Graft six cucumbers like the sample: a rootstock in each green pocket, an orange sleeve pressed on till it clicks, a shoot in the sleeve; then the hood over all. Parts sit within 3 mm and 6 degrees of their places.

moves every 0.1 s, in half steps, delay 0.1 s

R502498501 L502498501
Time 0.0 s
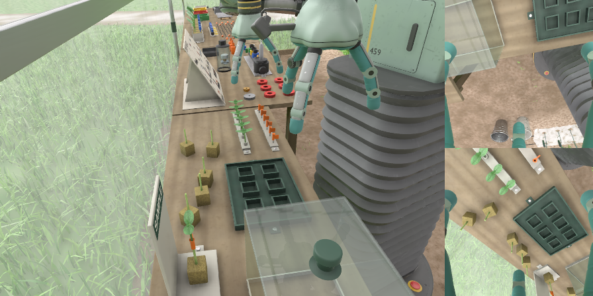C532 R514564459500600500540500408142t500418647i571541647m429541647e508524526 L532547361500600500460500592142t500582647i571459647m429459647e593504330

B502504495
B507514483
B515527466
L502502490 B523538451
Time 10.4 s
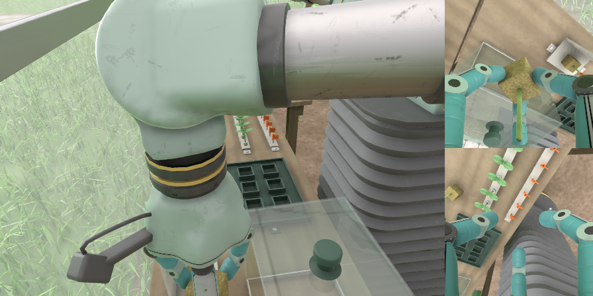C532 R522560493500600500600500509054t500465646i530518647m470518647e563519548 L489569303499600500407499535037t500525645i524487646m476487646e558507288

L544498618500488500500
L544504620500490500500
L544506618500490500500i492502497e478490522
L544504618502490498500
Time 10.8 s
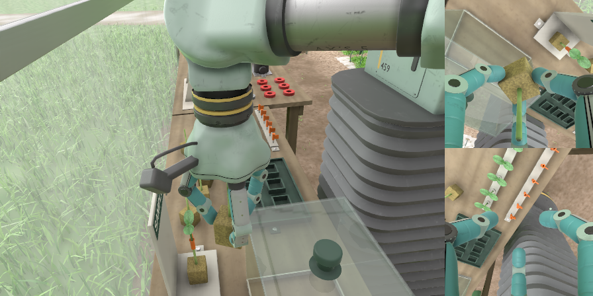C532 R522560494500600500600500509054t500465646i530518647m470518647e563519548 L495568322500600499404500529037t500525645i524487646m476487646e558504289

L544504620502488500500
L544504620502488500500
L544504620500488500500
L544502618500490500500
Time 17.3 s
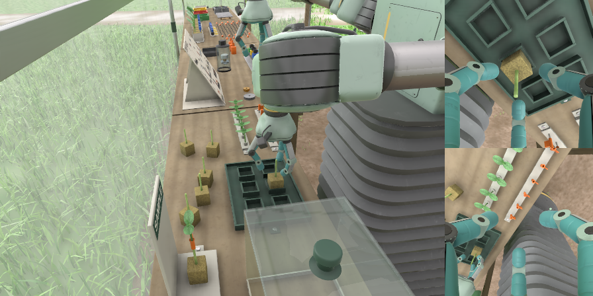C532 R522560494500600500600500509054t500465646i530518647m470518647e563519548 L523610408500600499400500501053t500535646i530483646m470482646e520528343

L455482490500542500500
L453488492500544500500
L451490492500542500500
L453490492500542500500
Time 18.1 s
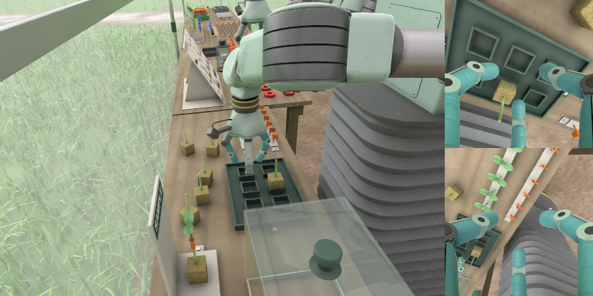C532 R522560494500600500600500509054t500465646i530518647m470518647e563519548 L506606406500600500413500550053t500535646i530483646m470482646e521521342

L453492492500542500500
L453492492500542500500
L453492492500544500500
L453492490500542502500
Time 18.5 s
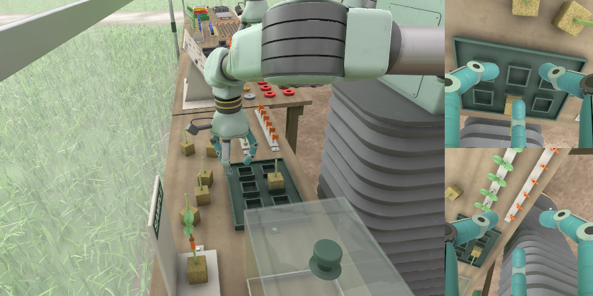C532 R522560494500600500600500509054t500465646i530518647m470518647e563519548 L496604405501600500432501574053t500535646i530483646m470482646e521520343

L453492490502542502500
L453492492502542500500
L453492492500544500500
L453492492500544500500
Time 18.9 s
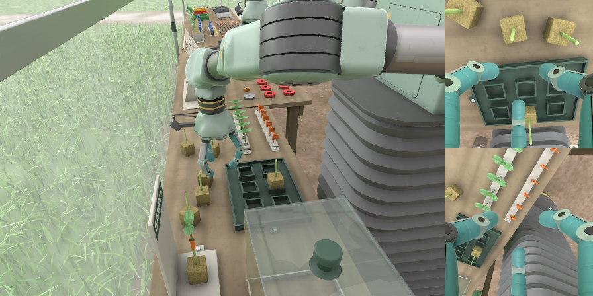C532 R522560494500600500600500509054t500465646i530518647m470518647e563519548 L486603403501600500455500589053t500535646i530483646m470482646e520520345

L454492492500542502500
L456492492500542500500
L468494493500534500500
L484494495500520500500
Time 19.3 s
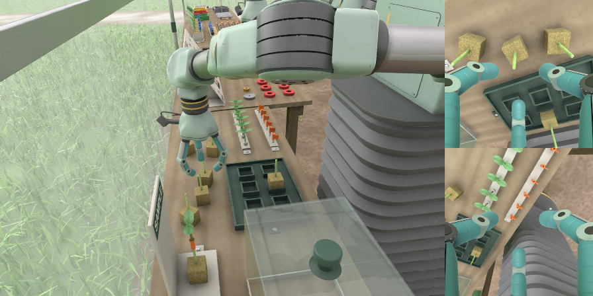C532 R522560494500600500600500509054t500465646i530518647m470518647e563519548 L477602402501600500480501598053t500535646i530483646m470482646e520521349

hold
L502496498
hold
hold
L500512498
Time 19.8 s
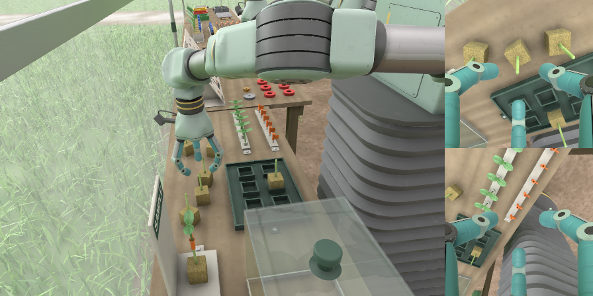C532 R522560494500600500600500509054t500465646i530518647m470518647e563519548 L476602402501600499486501599053t500535646i530483646m470482646e520521350

L500528498502498502500
L500550498502496502500
L500564498502494500500
L498574498500496500500
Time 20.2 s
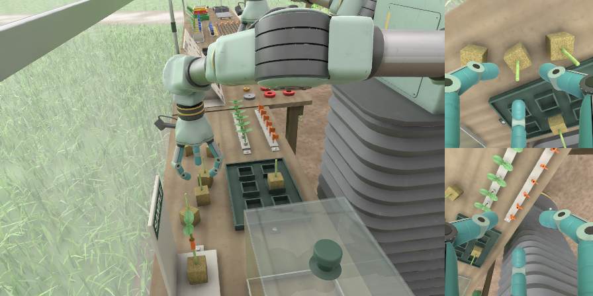C532 R522560494500600500600500509054t500465646i530518647m470518647e563519548 L476607402500600500485500599053t500535646i530483646m470482646e519524350

L500574498500496500500
L502562498
L504544496
L504524498
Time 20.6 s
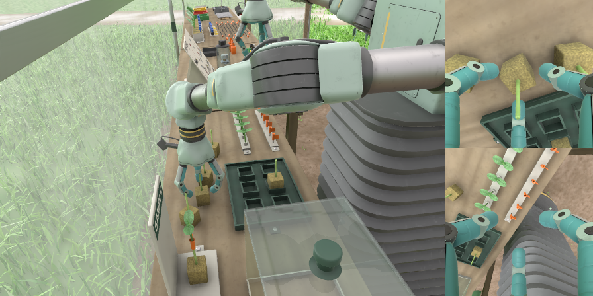C532 R522560494500600500600500509054t500465646i530518647m470518647e563519548 L475621402500600500482500598053t500535646i530483646m470482646e518534352

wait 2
L502496498
hold
Lt500496500i497501500m503502500
Lt500488500i490505500m509506500
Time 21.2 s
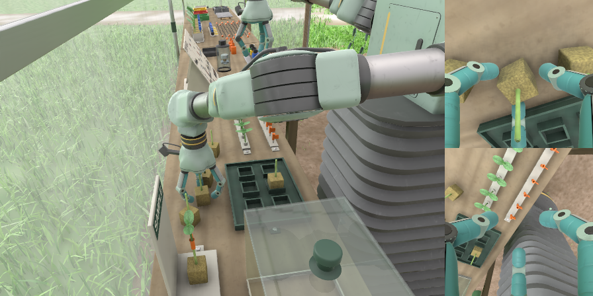C532 R522560494500600500600500509054t500465646i530518647m470518647e563519548 L475624402500600500482500598053t500535646i530483646m470482646e518536353

hold
Lt500499500i498501500m502501500
Lt500498499i495503498m505503498
Lt500496498i493504497m508504497
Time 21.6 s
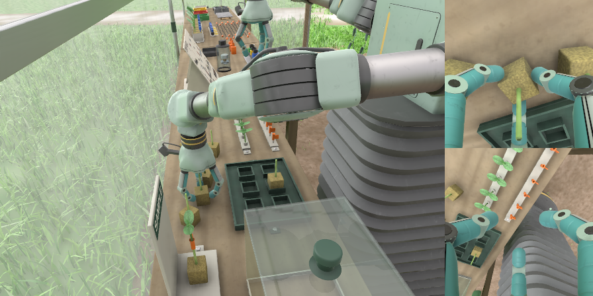C532 R522560494500600500600500508054t500465646i530518647m470518647e563519548 L475624402500600500482500598038t500525647i524486647m475486647e518536353

Lt500495498m508504497
Lt500495498i491504497m509504497
hold
hold
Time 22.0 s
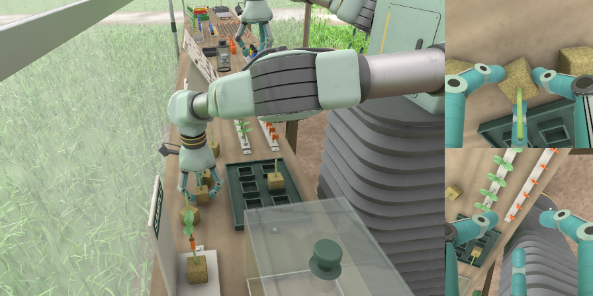C532 R522560494500600500600500509054t500465646i530518647m470518647e563519548 L475624402500600500482500598037t500525646i524487646m476487646e518536353

L502482498500498500500
L506466499500494500500
L516454495500480500500
L533458491500468500500
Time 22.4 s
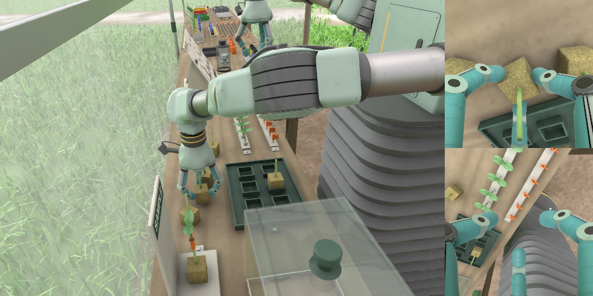C532 R522560494500600500600500509054t500465646i530518647m470518647e563519548 L475622402500600500481500598036t500524646i524487646m476487646e518535352

L545468488500460500500
L551476486500458500500
L555484487500456500500
L557488487500456500500
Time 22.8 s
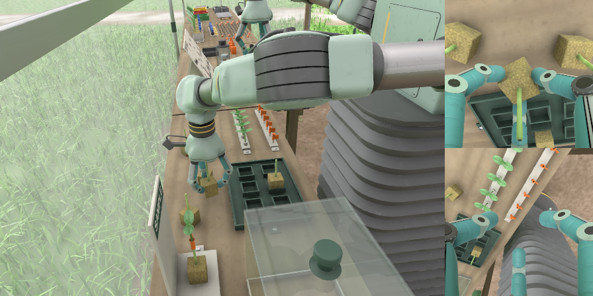C532 R522560494500600500600500509054t500465646i530518647m470518647e563519548 L481616401500600500462500593036t500524646i524487646m476487646e519529346

L557492487500458500500
L557490487500458500500
L557490487500458500500
L557490485500456500500
